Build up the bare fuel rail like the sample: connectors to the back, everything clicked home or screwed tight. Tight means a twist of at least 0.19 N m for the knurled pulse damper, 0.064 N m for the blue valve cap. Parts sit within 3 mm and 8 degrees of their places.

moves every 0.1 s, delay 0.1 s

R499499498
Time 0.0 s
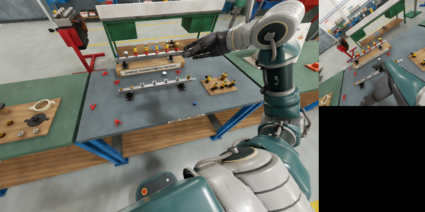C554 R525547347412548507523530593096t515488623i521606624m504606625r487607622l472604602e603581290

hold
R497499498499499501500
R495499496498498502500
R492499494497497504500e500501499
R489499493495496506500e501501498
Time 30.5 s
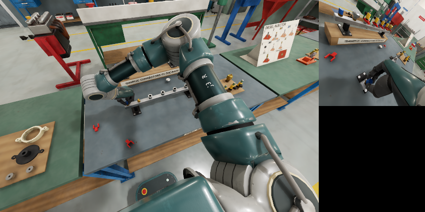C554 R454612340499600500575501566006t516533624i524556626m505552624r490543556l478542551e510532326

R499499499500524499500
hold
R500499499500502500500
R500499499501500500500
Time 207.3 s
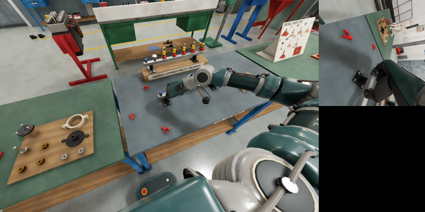C554 R512613351488586550406507466029t516516624i515577625m506544574r490540566l478539559e605553296

R448505476496497505500
R448505476496497503500
R447505477496498502500
R447506477497499500500
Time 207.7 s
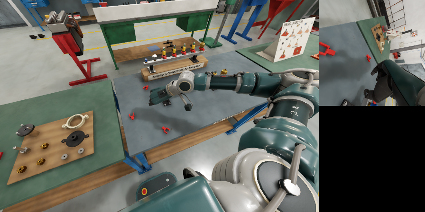C554 R489616341481588545408500462029t516516624i515577625m506544574r490540566l478539559e593554310

R449506477497500499500e459503532
R455508480497500498500
R462509483498501498500
R473510487499501499500
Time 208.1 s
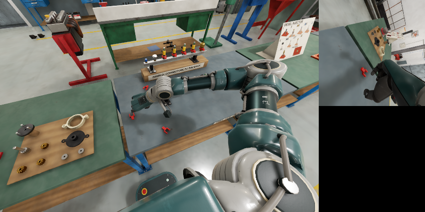C554 R469619332483590540408500461029t516516624i515577625m506544574r490540566l478539559e575556322

R484509492
R493507496500500500500
R497504497
hold
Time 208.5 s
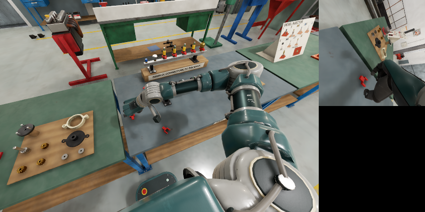C554 R462623330484591539408500462029t516516624i515577625m506544574r490540566l478539559e571559324

hold
R499500499
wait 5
R499500499
hold
hold
hold
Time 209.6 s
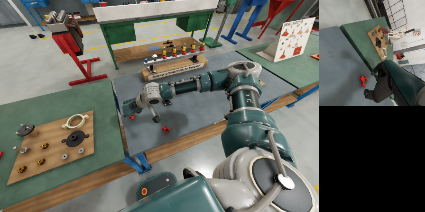C554 R462623330484591539408500462029t516516624i515577625m506544574r490540566l478539559e570559324

R498503498t500505500i500495500
R497506497500501500500
R495512496t500505500i500495500
R494516496500502499500t500504500i500496500
R495517497t499504500i499496500
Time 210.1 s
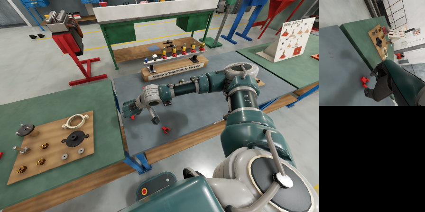C554 R461627329484591539407500463021t516522624i515572625m506544574r490540566l478539559e568563325

R496514499t499504500i499496500
R498510499t500504500i500495500
R499505499t500505500i500495500
R500502499t500505500i500495500
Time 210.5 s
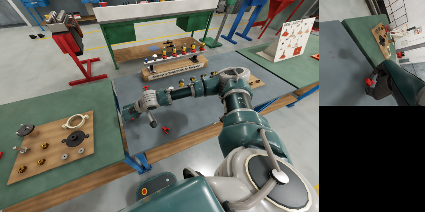C554 R460633329485591539407501464014t515526625i515567625m506544574r490540566l478539559e567566325

R500500499500499500500t500505500i500495500
Rt500504500i501494500
R500500499500499500500t500505500i501494500
R500501499500498500500t500505500i501494500
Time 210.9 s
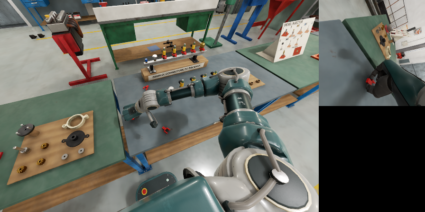C554 R460633329485591539407500463005t515532625i516562626m506544574r490540566l478539559e567565325

Rt500505500i501493500
R500501499t500504498i501494498
Rt501509497i502490496m500500498r500500498l501500498
Rt501514495i502485494m500500497r500500497
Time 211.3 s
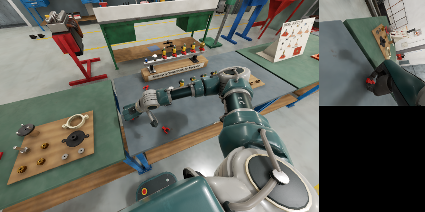C554 R460633329484591539408500461003t515534625i516559626m506544574r490540566l478539559e567565325

Rt501515495l501500497
R500500498m500500497r500500497
R500496499t502515495i503485495m500500497r500500497l501500498
R501491499m500500497l500500498
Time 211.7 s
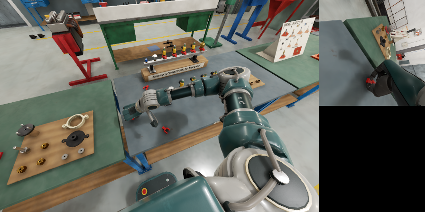C554 R460633329484591539408500462002t515535624i516558626m506544570r490540562l479539556e567565325

R504480501t502510497i502489496m500500497r500501497l500500498e506483500
R510470502t501507498i500493497m500500497l500501498
R521464506m500500497r500501498l500501498
R531464510i501493498r500501499
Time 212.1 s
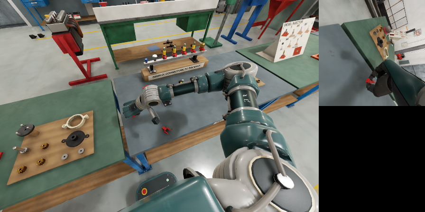C554 R463623330484591539408500461002t515534624i516559626m506544566r490541559l478540554e573556323

R540468513i501492498l500501499
R545473515t501509497i501490497m500500499r500501499
R548478517t502511497i502489496m500501499l500501499
R550482518t501512496i502488496m500501498r500501498
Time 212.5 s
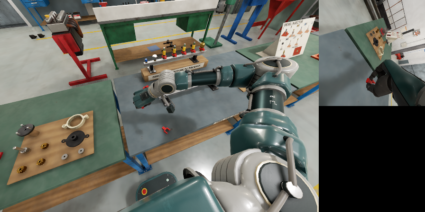C554 R481610337484591539408500462002t515534624i516559626m506544565r490542558l478541552e591551312

R551485518t501514496i502487496
R552486519t501515495i502486495
R552487519t502515495l500500499
R552487519499501500500i503485494
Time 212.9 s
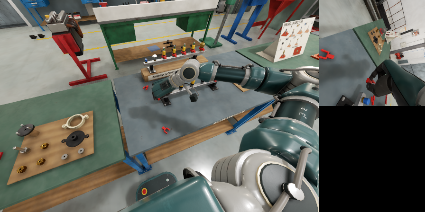C554 R504603345484590539408500462002t515535624i516558626m506545563r490542556l478542552e604551297

R552487519
R552487519
R552487519
R552487519
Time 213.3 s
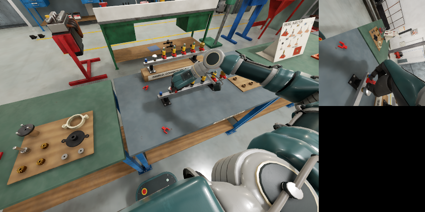C554 R527598354484591539407499462002t515535624i517558626m506545563r490542556l478542551e611551286

R553489519
R553491519
R553496519
R551503518500501499500
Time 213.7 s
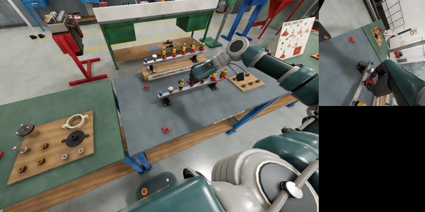C554 R551593362484591539407499462002t515535624i517558625m506545563r490542556l478542551e613551282

R547513517
R542521515
R532528512
R521531508
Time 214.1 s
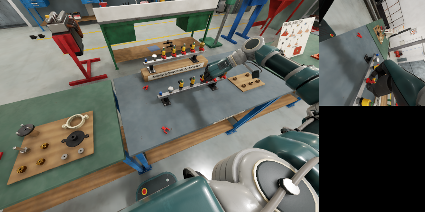C554 R571600369484591539407500463002t515535624i517558625m506545563r490542556l478542551e612551284

R510527505t503512496i501488496r500501500
R503519503t502508498i500492498
R499510501t502507498i500494498m500500501l501500501
R499503501i501493498r500499501
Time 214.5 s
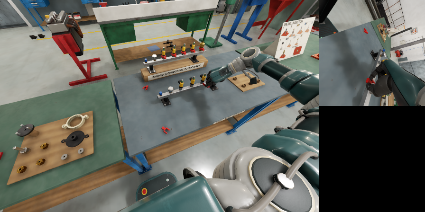C554 R575611372485591539407500463003t516535624i516559626m506545563r490543556l478542551e610552286

R499500500m500499502l501499501
R498499500t500507498r500499501
R498499500
R499499500
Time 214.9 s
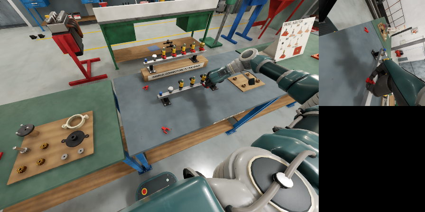C554 R575611373485591539407500463002t516535624i516559626m506544565r490542557l479541552e610553287

hold
hold
R500498500501500500500
R500497501501499500500
R500496503501498500500
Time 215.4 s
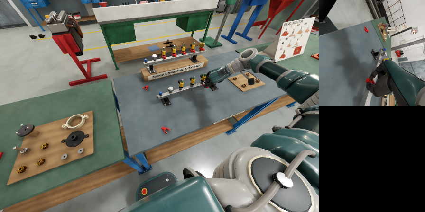C554 R575611374485591539407501463002t516535624i516559626m506544565r490542557l479541552e610553288

R499496506501498500500
R498497508
R496499508
R495499509
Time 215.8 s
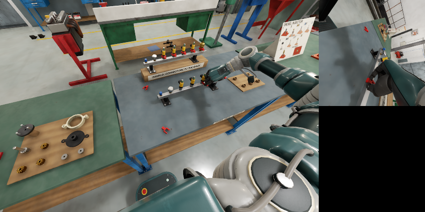C554 R575610377484590540408501461002t516535624i516559626m506544565r490542557l479541552e608553291

R495499509
R495499509
R495499509
R495498509t498507498i501490497
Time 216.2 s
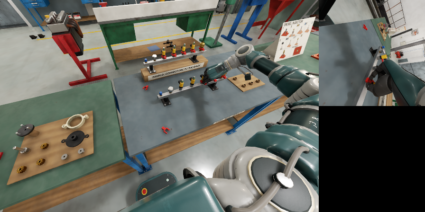C554 R573611381484591539408501461002t518535624i516559626m506544565r490542557l479541552e605554296

R496499509t497508497i501489496m500501499r499501499
R496499509t497510497i501487496l500501499
R497499507t498511497i501485495m500501499
R499499502t499512496i502484494m500500499
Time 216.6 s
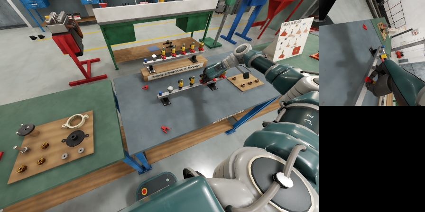C554 R572611382484591538408501460001t518536624i516560626m506545564r490543557l478541551e604554298

R501499496t498513496i502483494
R501499494r500500499
R501499494t499513495i502484494
R500499495t501514495
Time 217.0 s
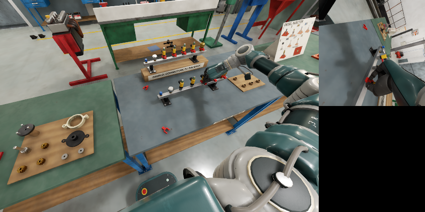C554 R573610380484590540408501461001t516535624i516559626m506545563r490543556l478542551e606554294

Rt501510497i502489497
Rt501509497i501491497
Rt502510497i502489497
Rt502512496i502488495
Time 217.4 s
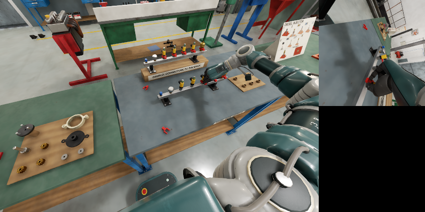C554 R573610379484590540408501461002t516535624i516559626m506545563r490543556l478542551e607554293

Rt502513496i502486495
Rt502511497i502489497
Rt501504499i501497499
R500499497t500499500i500501500
R500499498t500498500i500501500
Rt500498500i499502500
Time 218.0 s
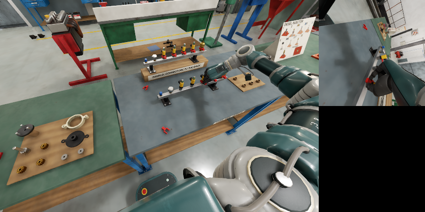C554 R573610379484590540408501461004t515534624i516560626m506545563r490543556l478542551e607554293

R500496498t500497500i499502500
R500491496t500495500i499506499m500500502r500499501l500499501
R497481496500503499500t500490500i500510499m500501504r500497503
R493471497501507498500t500485500i500513499m500499506r500498506l501498505
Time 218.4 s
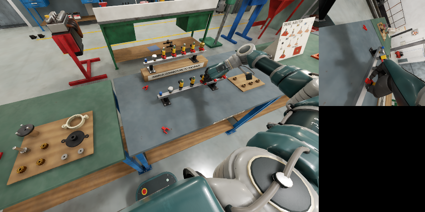C554 R574608379484590540408501462010t515530624i515565626m506545564r490542557l478541551e607553292

R483465503502510497500i500511500m500499504r500499504l501499503
R473466509502513496500i500506500m500499506r500500503l501499505
R461475516503514497500t500498500m500499505r500500502
R454486520504514499500r500500502l500500504
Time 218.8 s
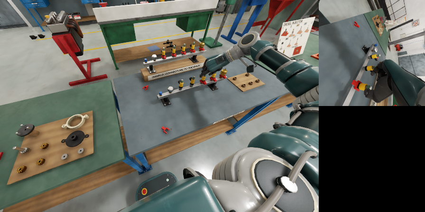C554 R565594382495590544403506478029t515517624i515577625m506544572r490540562l479539556e607551292

R451496522505513502500r500500502l500500502
R449504522506511504500r500500502e487500519
R448511520505510506500r500500502e486501520
R448515517504510508500r500500502e485503519
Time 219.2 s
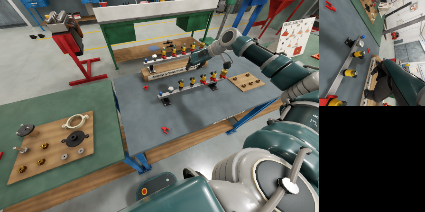C554 R544594393501587550400503496029t515516624i515577625m506543574r490540565l478539559e601552300

R448518513503511509500e483505520
R448520509500511509500
R448521503497511508500
R447521499494512507500
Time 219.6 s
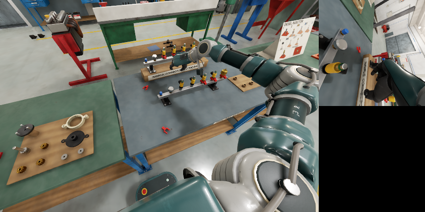C554 R522601399498586551401491512029t515516624i515577625m506543574r490540566l478539559e593553309

R446521495491514505500
R447521493489515502500
R447520494487516500500e459496527
R449520495487517499500e453497527
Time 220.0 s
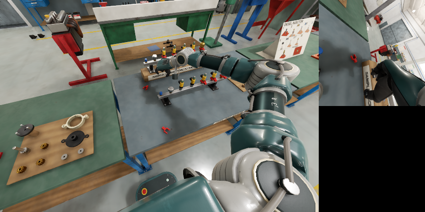C554 R499611397502593537406489533029t515516624i515577625m506543574r490540566l478539559e579553320

R455520497489516498500
R464519498491513497500
R476516499494509498500
R485512499497506499500
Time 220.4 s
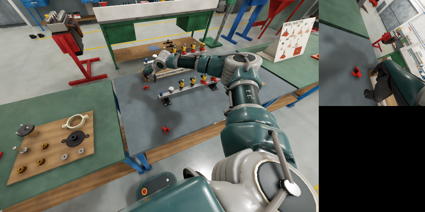C554 R482620396511597520415499553029t515516624i515577625m506543574r490540566l478539559e562554328

R493508499499503500500
R498504499
R499501499500500500500
hold
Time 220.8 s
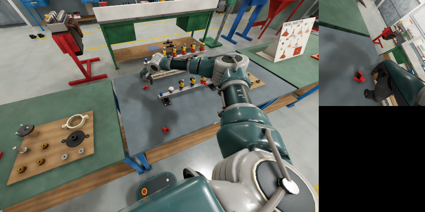C554 R480624396512598518417500556029t515516624i515577625m506543574r490540566l478539559e559555328

hold
hold
hold
R497505498500501500500t500505500i500495500
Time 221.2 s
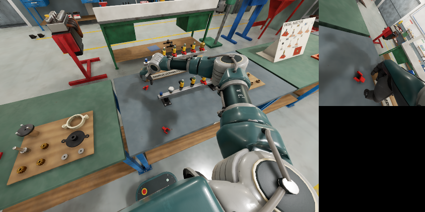C554 R479624396512598518417500556029t515516624i515577625m506543574r490540566l478539559e559555328

R495511498500502500500
R493517499500502500500t500505500i500495500
R494520499500502500500t500504500i500496500
R495516499t500504500i500496500e492506501
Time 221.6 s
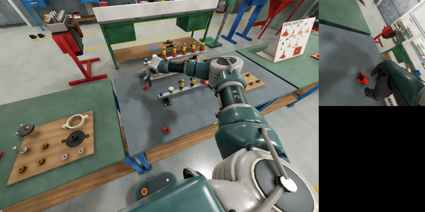C554 R477630396512598517419500559020t515522624i515572625m506543574r490540566l478539559e556559329

R499510499t500504500i500495500
Rt500504500i500495500
R500501498500499500500t500505500i500495500
R499500498500498500500t500505500i500495500
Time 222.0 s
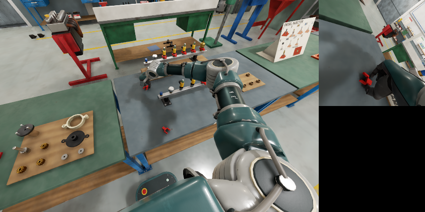C554 R477633396512598517419500559013t515527625i515566625m506543574r490540566l478539559e555559329

Rt500505500i500495500
R500500498500499500500t500504500i501495500
R500500498500499500500t500505500i501494500
R500500498500499500500t500505500i501494500
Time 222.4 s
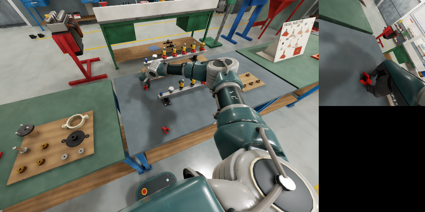C554 R477633396512598517418500557004t515533625i516561626m506543574r490540566l478539559e555559329

R500500498500499500500t499505500i500494500
R500500499500499500500t500504498i500495498
R500501499t501509497i502490496m500500498r500501498l501500498
Rt502514495i503485494m500500497r500500497
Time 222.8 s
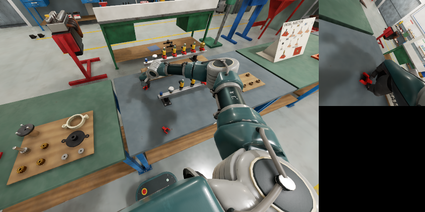C554 R477633396511598517417500556002t515534624i516559626m506543573r490540566l479539559e555559329

Rt502515495m500500497r500500497l501500497
R500499498m500500497r500500497
R500496498500501500500m500500497r500500497l500500498
R500491497501503500500m500500497r500500497l500500498
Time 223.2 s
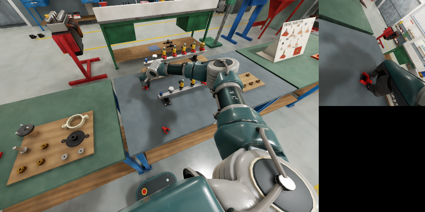C554 R477633396511598517417500556001t515535624i517559626m506543569r490540562l479539556e556559329

R503480495502508502500t501510497i501490497m500500497r500500497l500501498
R508471490503513503500t501506498i500493498m500500497r500501497l500501498
R514464483505518506500t501507498m500500497l500501498
R520462477507522509500t501509498i501490497m500501498r500501498
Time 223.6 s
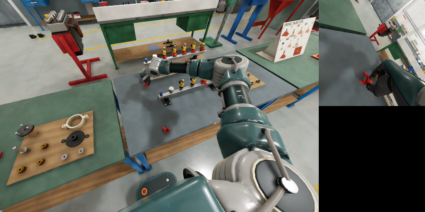C554 R480621392510598520429493570002t515534624i516559626m507544565r490541558l479540553e564555327

R526462471509525511500t501510497i502489496m500501498l500501499
R530465467509525512500t501512496i502488496r500501499l500501499e540497481
R533469464509524513500t501514495i502487495e538498479
R535472463508524513500t502515495i502486495m500500499r500501499
